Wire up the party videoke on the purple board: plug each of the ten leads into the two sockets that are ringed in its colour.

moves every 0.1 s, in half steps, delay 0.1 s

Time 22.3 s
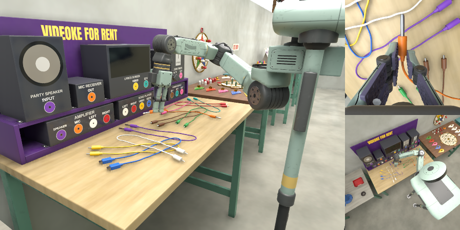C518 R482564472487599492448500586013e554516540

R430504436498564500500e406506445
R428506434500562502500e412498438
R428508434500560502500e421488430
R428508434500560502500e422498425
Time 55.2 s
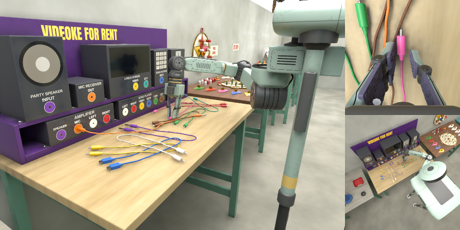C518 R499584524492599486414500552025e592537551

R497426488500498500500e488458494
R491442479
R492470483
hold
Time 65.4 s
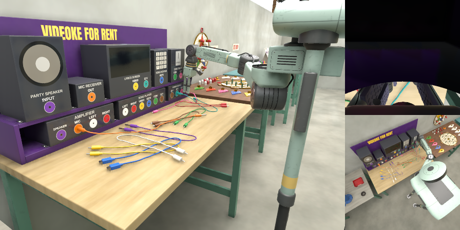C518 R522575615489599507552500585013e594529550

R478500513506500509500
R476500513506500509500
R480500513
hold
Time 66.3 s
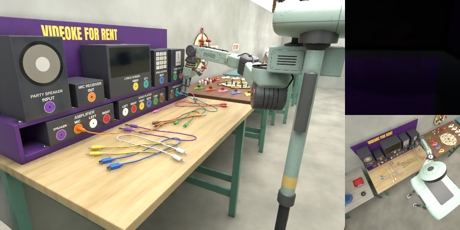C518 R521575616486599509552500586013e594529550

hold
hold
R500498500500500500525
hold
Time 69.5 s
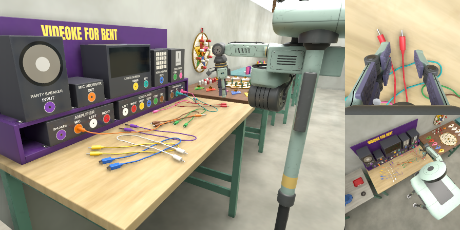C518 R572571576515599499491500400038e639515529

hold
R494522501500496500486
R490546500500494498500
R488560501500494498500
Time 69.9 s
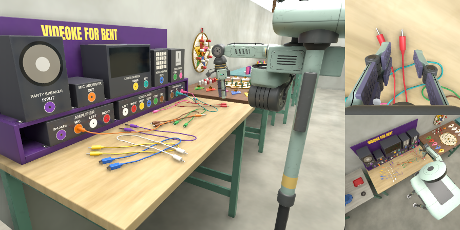C518 R571574576516599499493500400033e639515529

R492558502500496500500e498522511
R496544501
R498530498
R500516500
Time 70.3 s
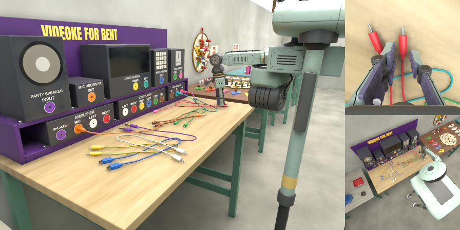C518 R569585576516599499495500400024e638520532

R500506500
hold
hold
R500502500500500500476
hold
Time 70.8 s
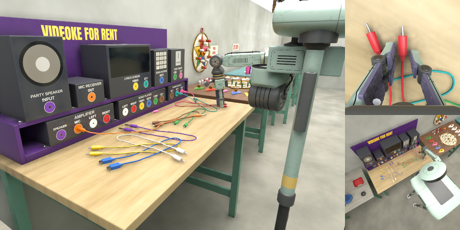C518 R569586576516599499495500400024e638521532

hold
hold
hold
hold
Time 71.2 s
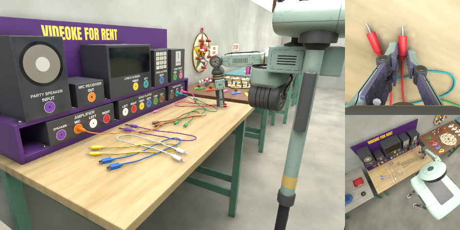C518 R570587576516599500495500400013e638521532

R500500500
hold
R493482495
R480452486
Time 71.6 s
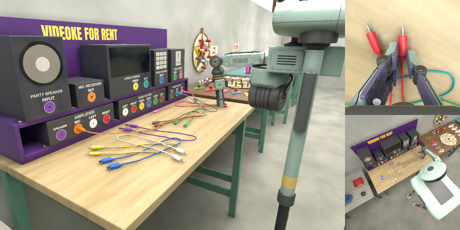C518 R569586576516599499495500400013e638521532

R463432473500490500500
R444434459500474500500e470464505
R429446450500460500500e461468511
R422456444500448500500e456478516
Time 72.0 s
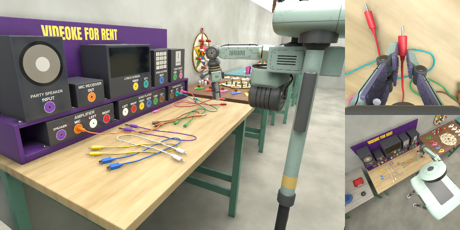C518 R560573569516599502508500400013e634516532

R422468446498440500500e457490520
R425476447498436500500e454496523
R422480446498432500500e452498523
R422484446500432500500
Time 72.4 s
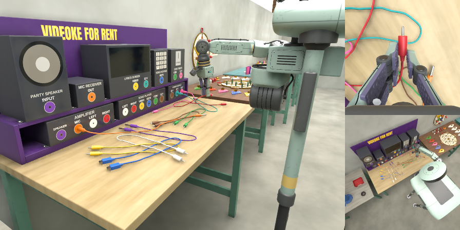C518 R541566556513599509557500418013e622512537

R424488445500430500500
R424490445498428500500
R425494447498428500500e443508521
R423494448498426502500e441508519
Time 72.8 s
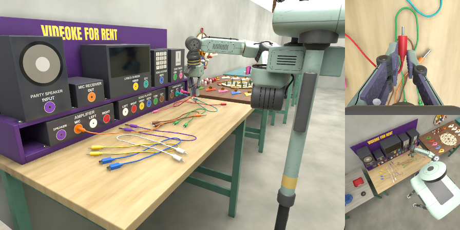C518 R525564544507599514591499458013e610514542

R423496448500426502500e438510518
R425500447500428502500e434514517
R423502448500428500500e432516515
R422504446498428500500e427518512
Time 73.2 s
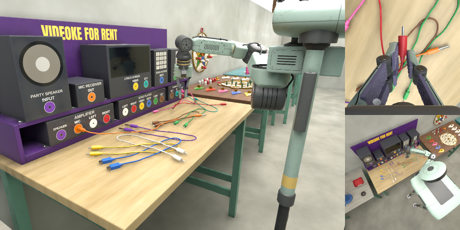C518 R508563533499599516599500511013e596516546

R420506446498428500500e424518509
R420510446500430500500
R418512447500434502500
R416514445498436502500
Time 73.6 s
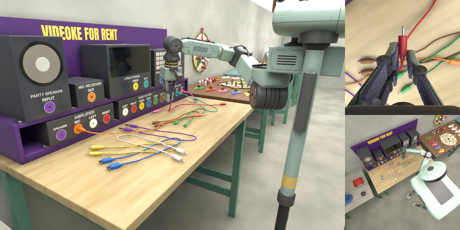C518 R491565521492599513581499559013e578520547

R414520447498440500500e419522494
R414528454500448500500e419518487
R418534463500462502500
R435536484
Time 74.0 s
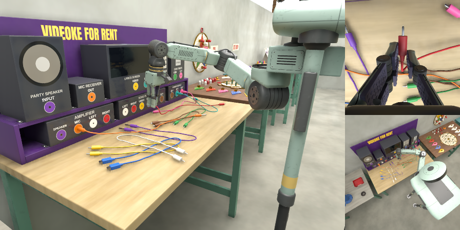C518 R473571512488599508553499584013e561525545

R456528497500496502500
R482514502
hold
hold
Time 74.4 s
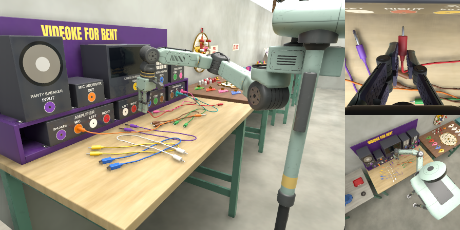C518 R467575511487599508552500586013e556527544

R500500500
R495500503500500500500
R486500511500496500500
R483500514
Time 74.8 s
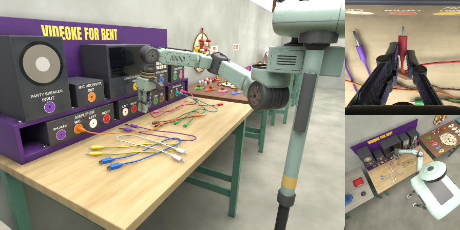C518 R466575512487599508551500586013e555528544

R484500510
R489498507
R491498506
R493500504
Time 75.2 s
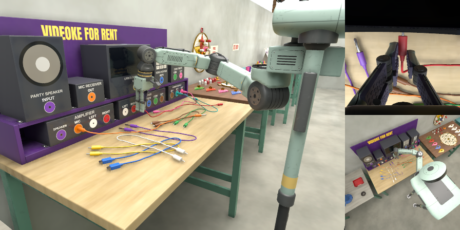C518 R463575514487599508550500586013e554528543

R493500504
hold
hold
hold
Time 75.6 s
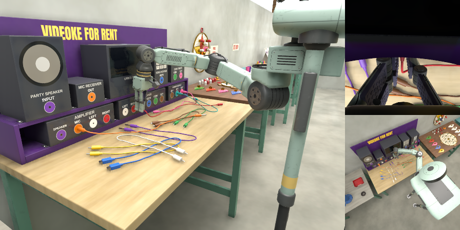C518 R462575514488599507550500586013e553528543

R497500503500500502500
R488500509501500504500
R478500513503500505500e495494497
R478500513504500507500
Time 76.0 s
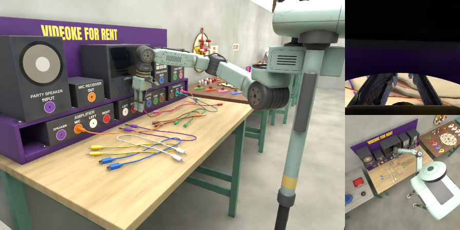C518 R461575515487599508550500587013e552528543

R478500513504500507500
hold
hold
hold
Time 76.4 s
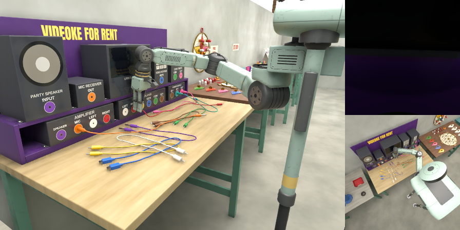C518 R460575516486599508550500587013e552528542

R493498504501500504500
R500498500
R502498500500500502500
hold
